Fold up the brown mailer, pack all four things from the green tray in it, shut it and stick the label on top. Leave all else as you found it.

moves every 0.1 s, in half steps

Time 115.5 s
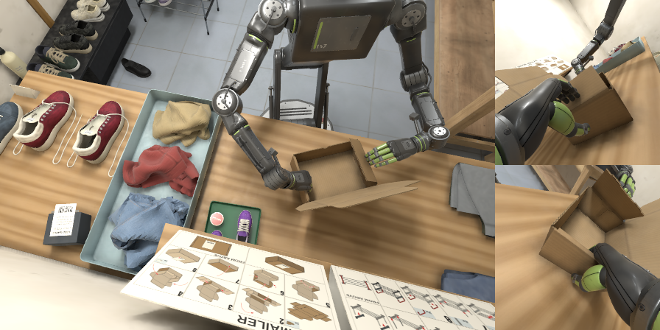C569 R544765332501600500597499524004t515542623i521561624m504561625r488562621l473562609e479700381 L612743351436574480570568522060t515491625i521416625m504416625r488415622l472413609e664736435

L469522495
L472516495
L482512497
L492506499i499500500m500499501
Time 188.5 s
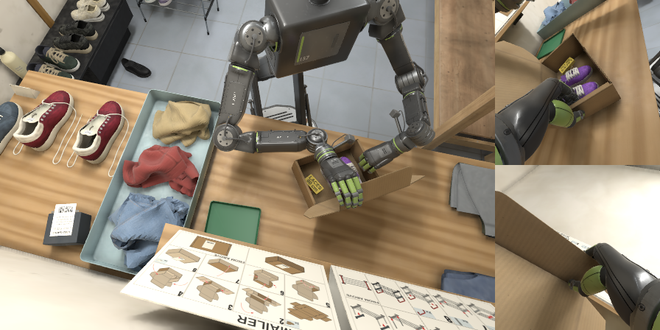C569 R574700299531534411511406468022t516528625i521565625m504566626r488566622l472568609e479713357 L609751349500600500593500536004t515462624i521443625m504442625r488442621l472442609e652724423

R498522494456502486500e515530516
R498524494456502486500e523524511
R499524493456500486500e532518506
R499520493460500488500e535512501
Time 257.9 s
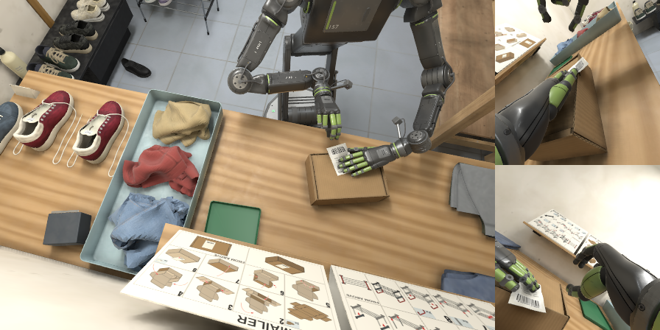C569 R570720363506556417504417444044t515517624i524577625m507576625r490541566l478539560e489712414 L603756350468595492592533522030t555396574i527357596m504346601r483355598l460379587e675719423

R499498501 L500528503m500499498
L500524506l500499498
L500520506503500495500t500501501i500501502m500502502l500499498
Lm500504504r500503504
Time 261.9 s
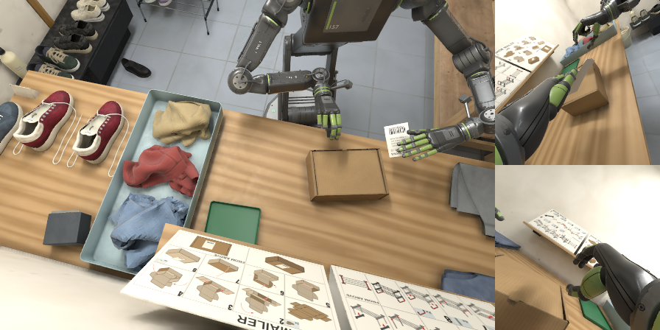C569 R570720362505556417504417444044t515517624i524577625m507576625r490541566l478539560e489712414 L646729355469595492592532522028t555396574i527359600m505347602r482357600l460378587e697704432

hold
hold
Lt499500500
Lt498499500
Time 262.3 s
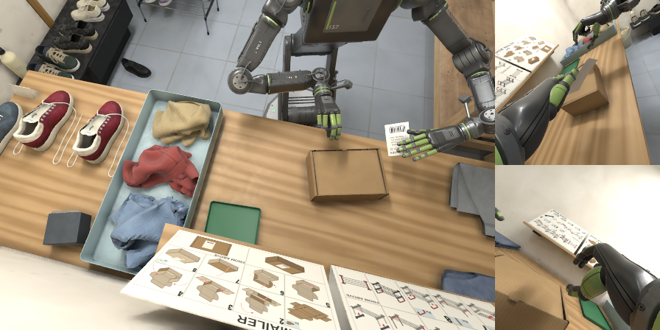C569 R570720362505556417504417444044t515517624i524577625m507576625r490541566l478539560e489712414 L646729355469595492592532522029t557397574i527359600m505347602r482357600l460378587e697704432

Lt499500500
hold
hold
hold
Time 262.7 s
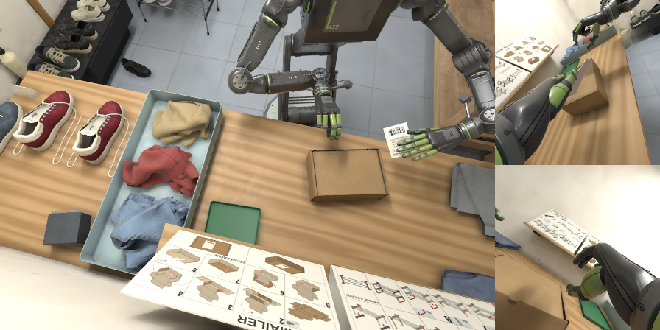C569 R570720362505556417504417444044t515517624i524577625m507576625r490541566l478539560e489712414 L646729355469595492592532522029t556396574i527359600m505347602r482357600l460378587e697704432

Lt499499500
hold
Ll500499498
Ll500498497
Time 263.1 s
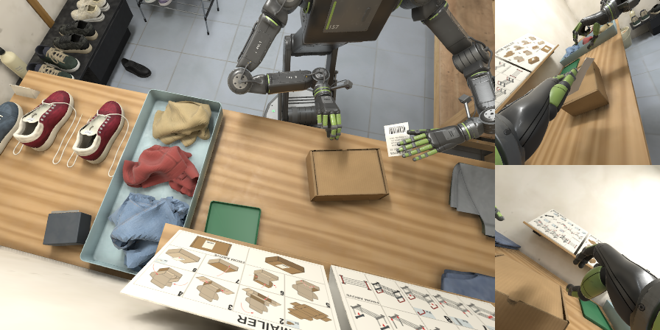C569 R570720362505556417504417444044t515517624i524577625m507576625r490541566l478539560e489712414 L646729355469595492592532522028t555396574i527359600m505347602r482357600l460378587e697704432

Lt501501500l500498498
hold
Ll499498497
Lt499500500l499498497
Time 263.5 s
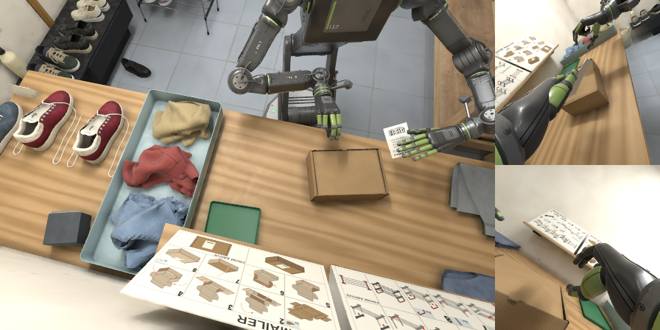C569 R570720362505556417504417444044t515517624i524577625m507576625r490541566l478539560e489712414 L646729355469595492592532522029t556396574i527359600m505347602r482357600l460377585e697704432

Lt499500500
Lt500500501l500499498
Ll500499498
hold
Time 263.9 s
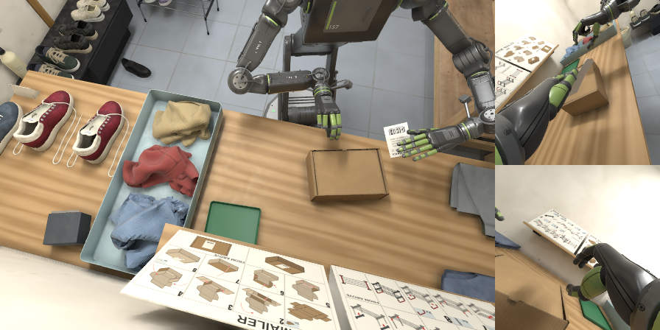C569 R570720362505556417504417444044t515517624i524577625m507576625r490541566l478539560e489712414 L646729355469595492592532522029t556396575i527359600m505347602r482357600l460378586e697704432

hold
Lt500500499
hold
hold
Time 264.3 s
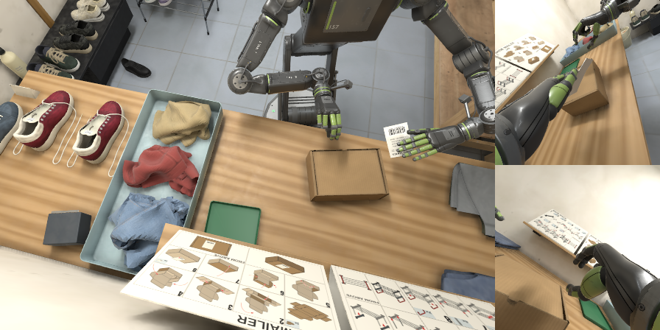C569 R570720362505556417504417444044t515517624i524577625m507576625r490541566l478539560e489712414 L646729355469595492592532522029t555396574i527359600m505347602r482357600l460378587e697704432

Lt499500500
Lt502500500
hold
Lt501500500
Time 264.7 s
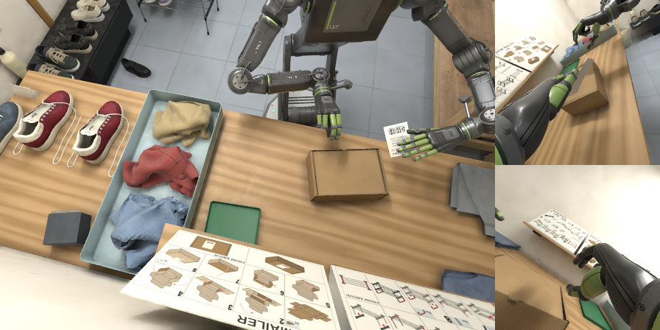C569 R570720362505556417504417444044t515517624i524577625m507576625r490541566l478539560e489712414 L646729355469595492592532522029t557397574i527359600m505347602r482357600l460378587e697704432

Lt498499500
hold
Lt498499500
Lt500501500
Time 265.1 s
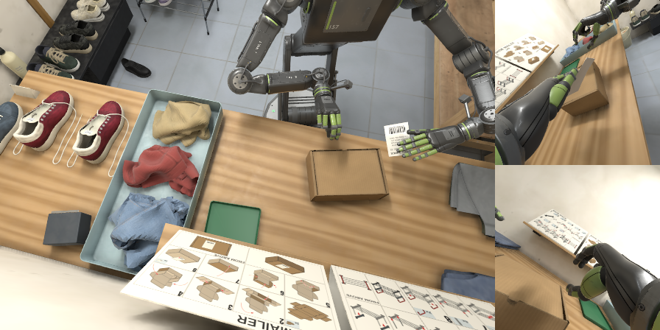C569 R570720362505556417504417444044t515517624i524577625m507576625r490541566l478539560e489712414 L646729355469595492592532522028t555396574i527359600m505347602r482357600l460378586e697704432

Lt499500500
hold
Lt499499500
Lt500500501
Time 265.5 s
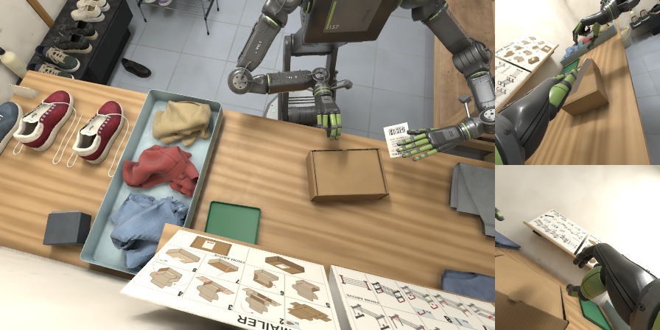C569 R570720362505556417504417444044t515517624i524577625m507576625r490541566l478539560e489712414 L646729355469595492592532522028t555396574i527359600m505347602r482357600l460378586e697704432

Ll500498498
Ll500499498
Lt499500500l500499498
hold
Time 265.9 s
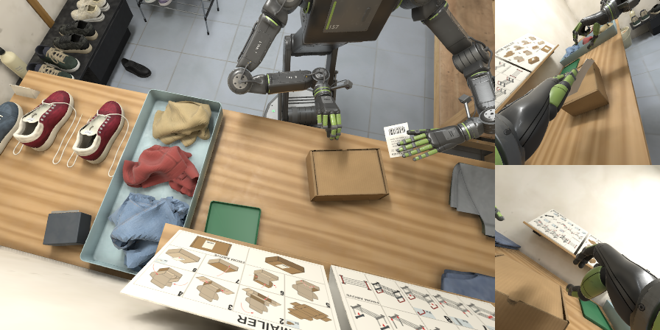C569 R570720362505556417504417444044t515517624i524577625m507576625r490541566l478539560e489712414 L646729355469595492592532522028t554396575i527358600m505347602r482357600l460377585e697704432

Lt500500499l499500500
Lt501500499l500500501
Lt500500499
Lt499499500
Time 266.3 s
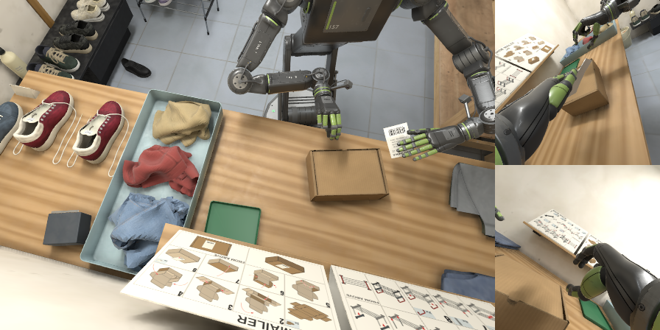C569 R570720362505556417504417444044t515517624i524577625m507576625r490541566l478539560e489712414 L646729355469595492592532522028t554396574i527358600m505347602r482357600l460377585e697704432

hold
hold
Lt501501500
hold
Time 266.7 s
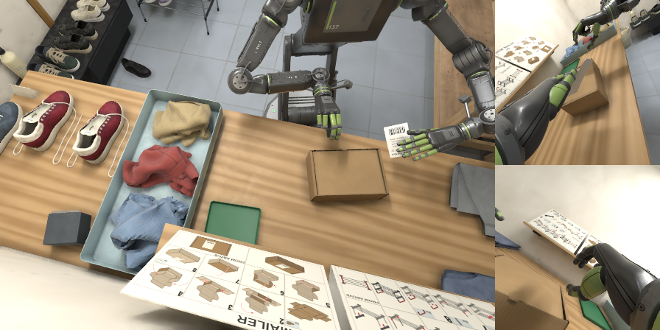C569 R570720362505556417504417444044t515517624i524577625m507576625r490541566l478539560e489712414 L646729355469595492592532522028t554396574i527358599m505347602r482357600l460377585e697704432

Lt502501500
Lt501500500
hold
hold
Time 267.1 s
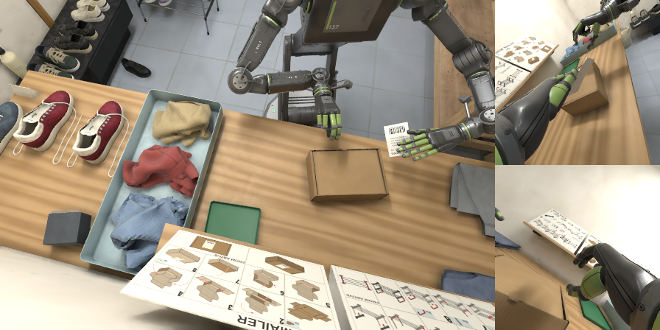C569 R570720362505556417504417444044t515517624i524577625m507576625r490541566l478539560e489712414 L646729355469595492592532522029t556396574i527358599m505347602r482357600l460377585e697704432

hold
hold
Lt501500500
Rt504502500i500504500m500501501
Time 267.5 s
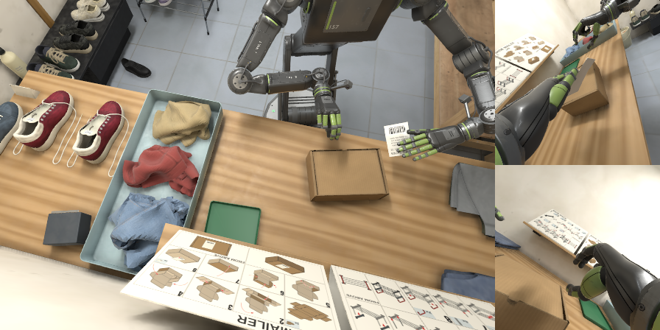C569 R570720362505556417504417444044t515517624i524577625m507576625r490541566l478539560e489712414 L646729355469595492592532522029t556396574i527358599m505347602r482357600l460377585e697704432

Rt529517498i501520499m500511502r500499507l500500501 Lt501501500
Rt549538486i502541491m499534502r498507532l500500514
Rt548558468i502554478m498562487r494547553l492523540 Lt498500500
Rt519565456i501541477m498562476r491592533l483566536
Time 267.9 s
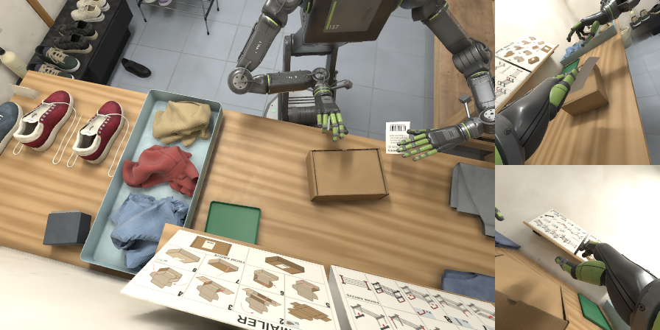C569 R570720362505556417504417444049t571562604i526626612m506626622r485564614l477548591e489712414 L646729355469595492592532522029t556396574i527358599m505347602r482357600l460377585e697704432

Rt489554462i501522484r493592501l479579510
Rt487529478i500509491r499554482l485558487 Lt498499500
Rt492509493i499500501m499502498r501516488 Lt499499500
Rt499492507i493478518m499479515r502494504l499504496 Lt498499500
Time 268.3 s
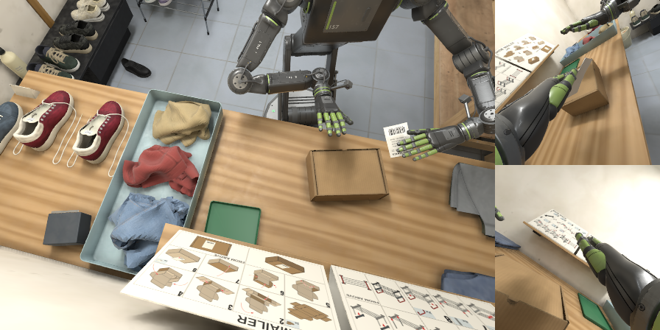C569 R570720362505556417504417444028t559602575i526639602m504651605r482638604l457619589e489712414 L646729355469595492592532522028t554396574i527358599m505347602r482357600l460377585e697704432

Rt494478514i491445528m499431519r503456516l503480512 Lt501500500
Rt483464513i492420521m501401487r506414497l513439510
Rt470457501i498432506m502420458r506415460l518426483
Rt472465493i501460497m502462456r504450447l515445458 Lt501501500
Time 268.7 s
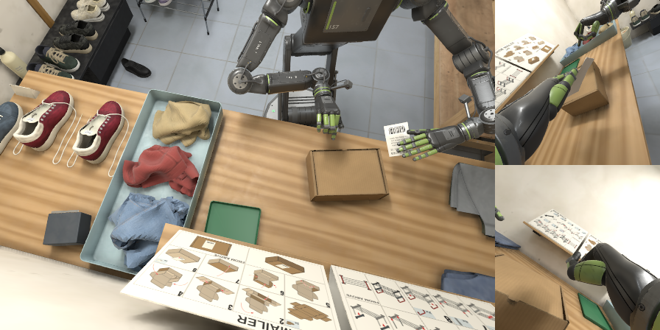C569 R570720362505556417504417444000t537562587i517555627m505547590r489544589l471547588e489712414 L646729355469595492592532522029t556396574i527358599m505347602r482357600l460377585e697704432

Rt481477493r502487464 Lt501501500
Rt490489497i500497499m501498493
Rt495498497m500500495l501500495 Lt500500501
Rt499499498m500500496r500500499
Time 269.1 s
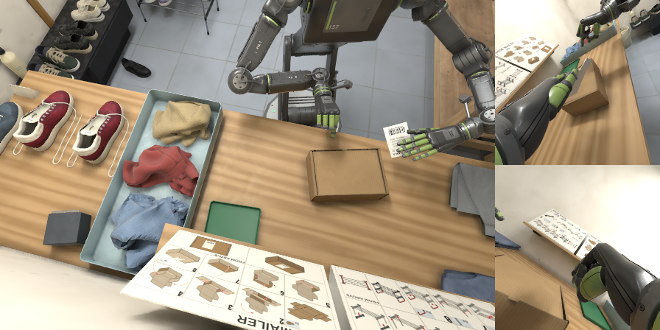C569 R570720362505556417504417444000t523545583i517548625m506544576r490540567l478539560e489712414 L646729355469595492592532522029t557397575i527358599m505347602r482356600l460377585e697704432

Rt499499498i500499500 L494498500
L481498490t499500500
Rt498499499 L467500481499502499500t500500499
L455500473499504499500
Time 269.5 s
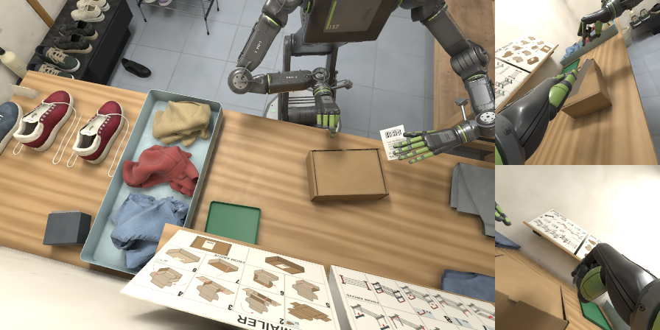C569 R570720363505556417504417444000t522544581i517547624m506543574r490540566l478539560e489712414 L641730352469595492592532521029t555396575i527358599m505347602r482356599l460377585e695704430

L448502471497504500500t500500499
L447502470497504500500t502500500
L444502470497504500500i500498497
L445502471497504500500
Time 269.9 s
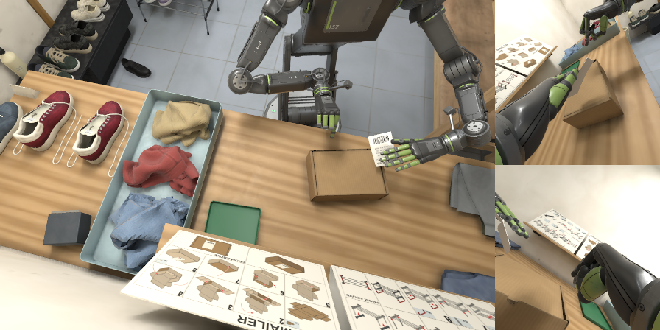C569 R570720362505556417504417444000t521544581i517547624m506543574r490540566l478539560e489712414 L629731345469595492593532518029t558397574i527358599m505347602r482356599l460377585e687705421

L447502470496504498500t498499500r500499498
L447504470496504498500t497499500
L447504470497504500500i500498497r500498497
L449506473496504501500r500497497
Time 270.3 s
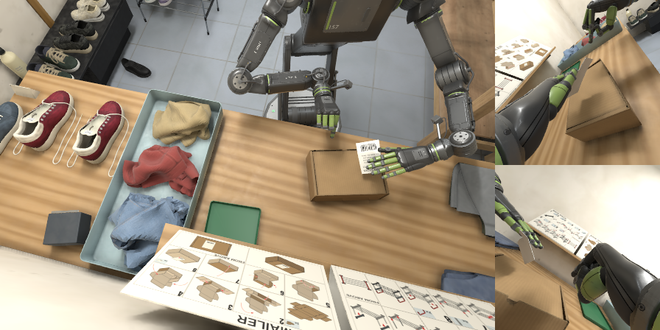C569 R570720362505556417504417444000t521544581i517547624m506543574r490540566l478539560e489712414 L619732338469595491594532515028t555396574i527359600m505347602r482358601l460377585e677705414

L452504476494504500500
L457504479496502498500r500497496
L462504481496502498500r500498497
L462506481494502500500r500500499
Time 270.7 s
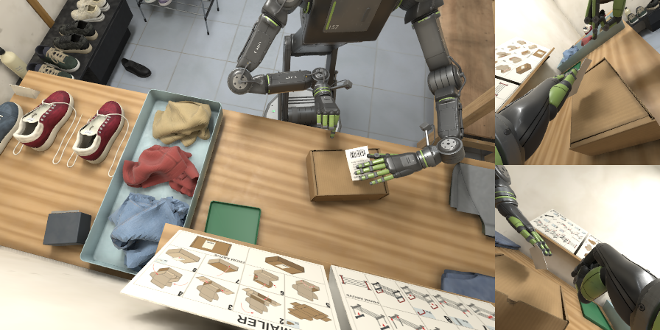C569 R570720362505556417504417444000t521544581i517547624m506543574r490540566l478539560e489712414 L609734332469594489594532511028t555396574i526359600m505347602r482354596l460377585e669704408

L462506481494504500500
L463506482494504500500r500501501
L463506482494504500500
L468508485494502500500
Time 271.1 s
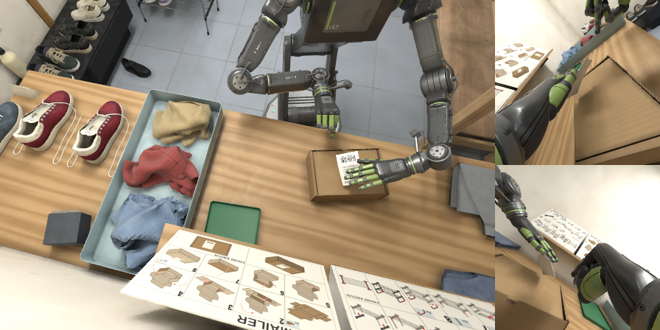C569 R570720362505556417504417444000t521544581i517547624m506543574r490540566l478539560e489712414 L601736328469594486594532507028t555396574i526359600m505347602r482355597l460377585e660703404

L475504490
L486502496497502500500
hold
L501498501500500500500
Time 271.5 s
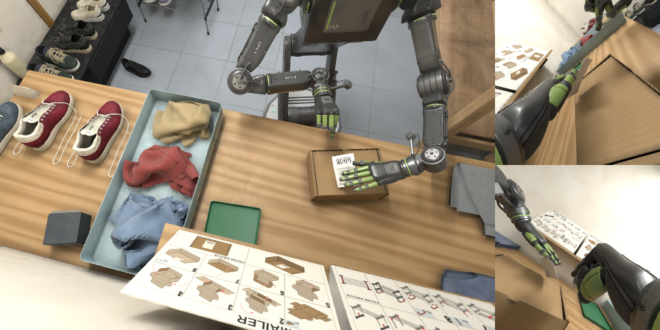C569 R569720362506556417504417444000t521544581i517547624m506543574r490540566l478539560e489712414 L598736326469594485594532506028t555396574i526359600m505347602r482355597l460377585e657702403

hold
hold
hold
hold
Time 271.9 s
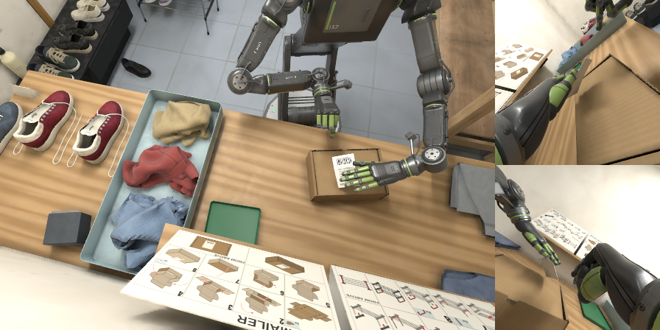C569 R570720362506556417504417444000t521544581i517547624m506543574r490540566l478539560e489712414 L598736326469594485594532506028t555396574i526359600m505347602r482355597l460377585e657702403

hold
Lt500501500
hold
Lt499500500
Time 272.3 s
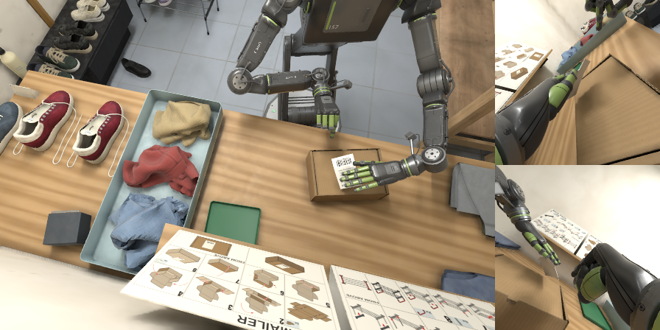C569 R570720362506556417504417444000t521544581i517547624m506543574r490540566l478539560e489712414 L598736326469594485594532506028t554396574i526359600m505347602r482355597l460377585e657702403

Lt504501500
hold
Lt502501500
Lt499500500
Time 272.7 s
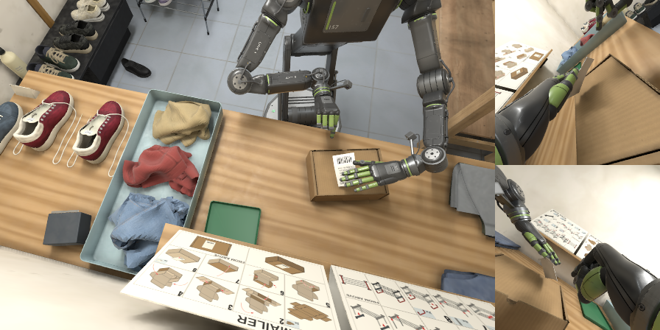C569 R570720362506556417504417444000t521544581i517547624m506543574r490540566l478539560e489712414 L598736326469594485594532506029t557397574i526359600m505347602r482355597l460377585e657702403

Lt497499500
hold
Lt498499500
Lt498499500
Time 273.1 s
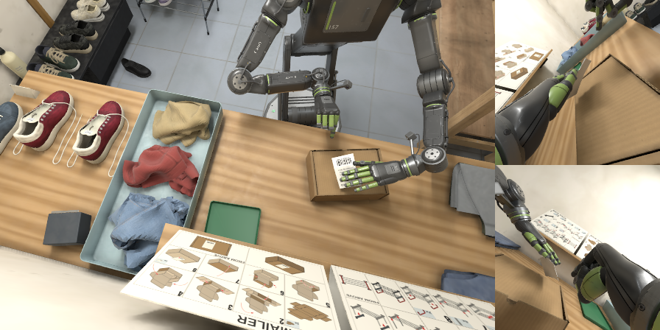C569 R570720362506556417504417444000t521544581i517547624m506543574r490540566l478539560e489712414 L598736326469594485594532506028t555396574i526359600m505347602r482355597l460377585e657702403

Lt498499500
Lt497499500
hold
hold
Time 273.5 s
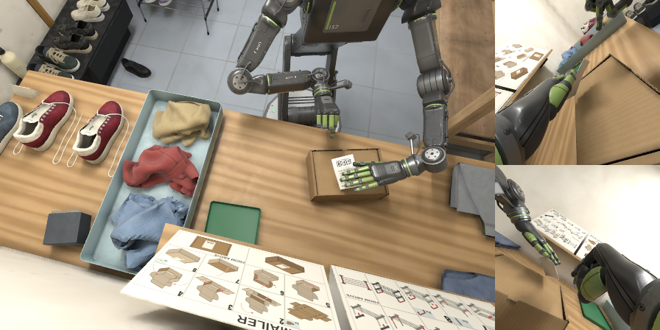C569 R570720362506556417504417444000t521544581i517547624m506543574r490540566l478539560e489712414 L598736326469594485594532506027t552395574i526359600m505347602r482355597l460377585e657702403

hold
hold
R501498501506494500500 L495504507
R504498499513488502500 L491512508e501500501
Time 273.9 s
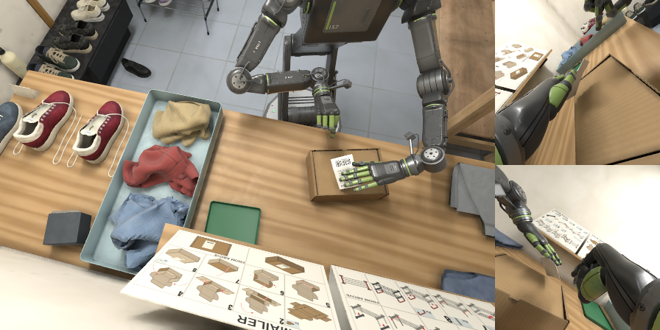C569 R570720362508558419506419442000t521544581i517547624m506543574r490540566l478539560e488712414 L597737327469594485594532506027t551395574i526359600m505347602r482355597l460377585e657702403

R506498498515484502500 L491520508e498504504
R507500496517482504500 L494522508
R509502495517484504500 L501524513
R510502496515484502500 L512520513
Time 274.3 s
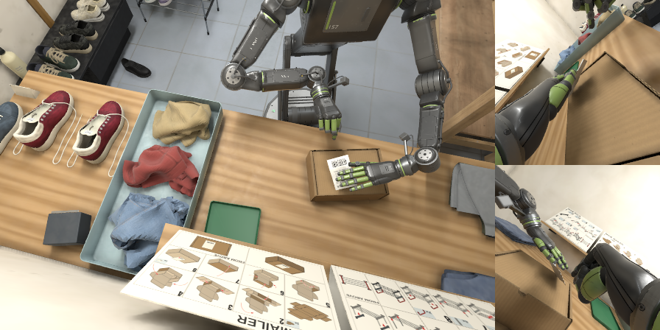C569 R572721361515568428515427434000t521544581i517547624m506543574r490540566l478539560e484706414 L597743328469594485595532506027t551395574i526359600m505347602r482355597l460377585e657704404

R513504497513486502500 L518520514
R514506495513488502500 L518520514
R514508495510492502500 L518522514
R515510492506496500500 L516522510
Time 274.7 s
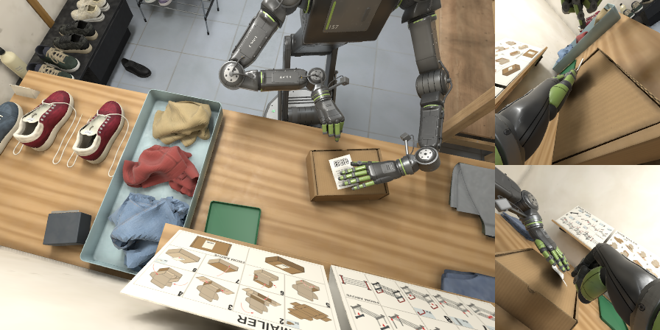C569 R574723360519574435521432429000t521544581i517547624m506543574r490540566l478539560e482703413 L600747331469594485594532506027t551395574i526359600m505347602r482355597l460377585e660708407

R519518488 L515522508
R519522483500498500500e519506488 L515524505
R517524477 L515526502
R516524473 L513524502
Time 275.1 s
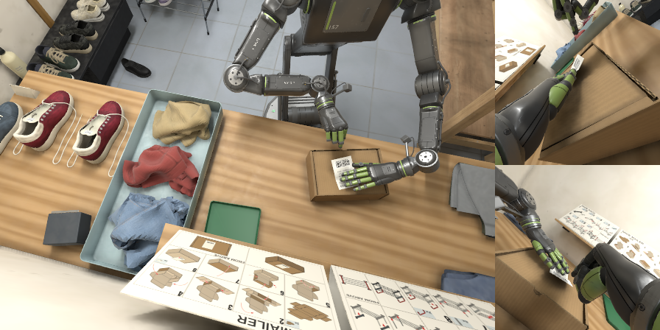C569 R579729355520574436522433429000t521544581i517547624m506543574r490540566l478539560e486705411 L604754331469594485594532506027t552395574i526359600m505347602r482355597l460377585e660710408

R513526472 L508522501
R512524474 L508520501
R510520475
R510516481 Li501500500m500500499
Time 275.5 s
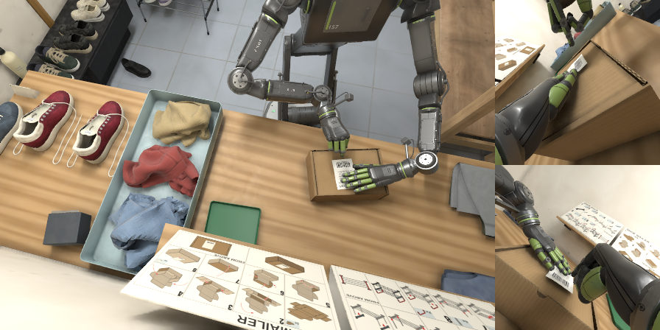C569 R581734350520574436522433429000t521544581i517547624m506543574r490540566l478539560e490707410 L605756331468594485594533506030t553396575i526355596m505346602r482355597l460377585e659710408

R506508489 Li501500499
Li502500500
Li502501500m499501501
Li502501500m499501502
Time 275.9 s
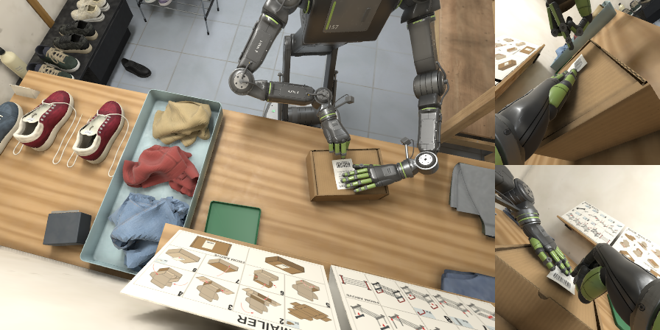C569 R582735349520574436522433429000t521544581i517547624m506543574r490540566l478539560e491708410 L605756331468594485594533506030t553396575i526355595m504346601r482355597l460377585e659710408

R499500501 Li502501500
R500502500 Li502501500
R503506497 Lt498499499i502500498
R504508496e507500496 Li502500498
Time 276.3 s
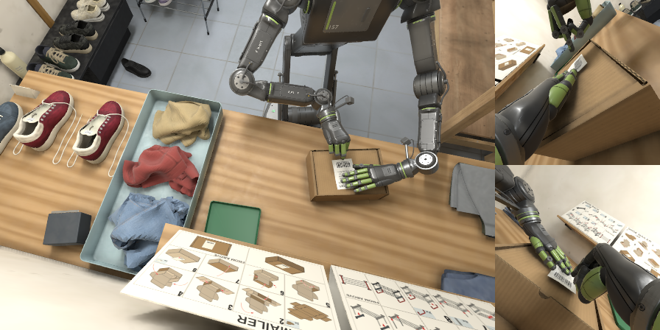C569 R582736348520574436522433429000t521544581i517547624m506543574r490540566l478539560e491708410 L605756331468594485594533506030t553396574i526355595m504346602r482355597l460377585e659710408

R503508497e506498495 Li502500497
R503506497 Lt499499499i503499497
R503508497 Li502498495
R502508496 Li501500499m500502502
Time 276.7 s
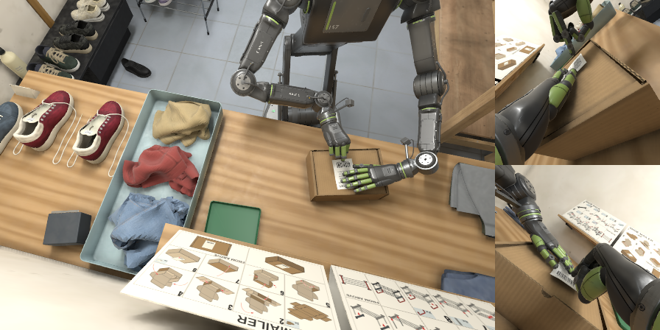C569 R583738347520574436522433429000t521544581i517547624m506543574r490540566l478539560e492708409 L605757331468594485594533506031t553395573i529353591m504345601r482355597l460377585e659711408

R502508496 L500500503t498500501i499501502
R502508496
R503508497 Li499501503m500503503
R501508499 Li499502504
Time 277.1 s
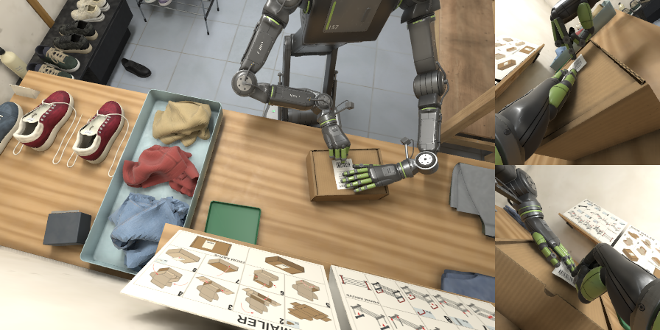C569 R583741346520574436522433429000t521544581i517547624m506543574r490540566l478539560e493709409 L605757331468594485594533506031t553395574i528354593m504346601r482355597l460377585e659711408

R501508499 Li499503505m501503504
R501510499 Lm501503504
R500510500 Li499502503
R500508500 Li499503503
